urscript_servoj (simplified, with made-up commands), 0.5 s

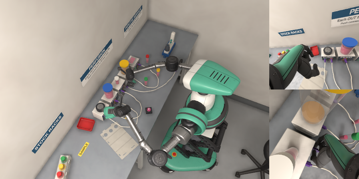R joints 89 5 -83 51 68 -89 144, 642 1 33, 19 49 -85, -5 -86 -50, 0, tips 17 37 105, 18 59 109, 7 45 63, -10 42 57, -22 42 51. L joints 86 77 -53 107 75 -76 61, 552 342 261, 15 -33 -93, -91 -42 0, 16, tips 17 -25 107, 17 -69 108, 6 -44 74, -10 -40 66, -21 -39 60. Torso joints 214. Base. Camera 53 883 1594, 28 -48 -83, -89 -46 -3
right: servoj([1.5595, 0.0850, -1.4452, 0.8906, 1.1885, -1.5539, 2.5185])
right: rq_move(255)
right: set_thumb([0.017, 0.037, 0.105])
right: set_index([0.018, 0.059, 0.109])
right: set_middle([0.007, 0.045, 0.063])
right: set_ring([-0.010, 0.042, 0.057])
right: set_little([-0.022, 0.042, 0.051])
left: servoj([1.4928, 1.3441, -0.9321, 1.8704, 1.3021, -1.3206, 1.0583])
left: rq_move(213)
left: set_thumb([0.017, -0.025, 0.107])
left: set_index([0.017, -0.069, 0.108])
left: set_middle([0.006, -0.044, 0.074])
left: set_ring([-0.010, -0.040, 0.066])
left: set_little([-0.021, -0.039, 0.060])
set_torso([0.214])
set_base([0.000, 0.000, 0.0000])

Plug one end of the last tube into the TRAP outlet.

right: servoj([1.5835, -0.0501, -1.4544, 0.6434, 1.1746, -1.5602, 2.4369])
right: rq_move(254)
right: set_thumb([0.022, 0.063, 0.084])
right: set_index([0.026, 0.028, 0.081])
right: set_ring([-0.010, 0.042, 0.056])
right: set_little([-0.021, 0.042, 0.051])
left: servoj([1.4926, 1.3363, -0.9344, 1.8622, 1.2985, -1.3211, 1.0562])
left: rq_move(212)
left: set_little([-0.021, -0.039, 0.059])
set_base([0.000, 0.000, 0.0001])
